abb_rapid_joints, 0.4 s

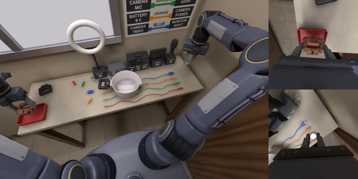R joints 53 17 31 79 -27 79 -158, 410 -489 953, 0 0 -100, -66 -75 0, 23. L joints 5 27 -22 81 -13 73 -24, 450 418 885, -14 1 -99, -9 -100 0, 71. Torso joints 408. Camera 40 -23 1409, 52 -19 -83, -33 -94 0
T_ROB_R: MoveAbsJ [53.0,17.0,31.5,79.0,-27.4,79.2,-158.2], vmax, fine, tool0;
T_ROB_R: g_MoveTo 23.2;
T_ROB_L: MoveAbsJ [4.9,27.1,-21.6,81.2,-13.1,72.8,-24.4], vmax, fine, tool0;
T_ROB_L: g_MoveTo 71.0;
Set_torso [407.9];

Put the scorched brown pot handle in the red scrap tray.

T_ROB_R: g_MoveTo 0.2;
T_ROB_L: MoveAbsJ [5.8,27.9,-21.8,80.8,-12.8,72.2,-24.5], vmax, fine, tool0;
T_ROB_L: g_MoveTo 61.0;
